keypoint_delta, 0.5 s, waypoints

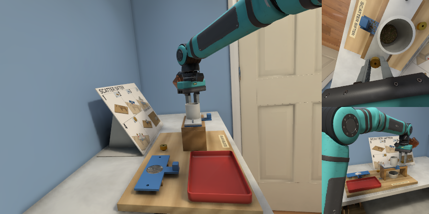R 121 145 732, 0 100 0, -89 0 -45, 25. Camera 279, -2 16 99, 99 10 0

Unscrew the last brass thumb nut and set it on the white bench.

R500499500466501514534500486
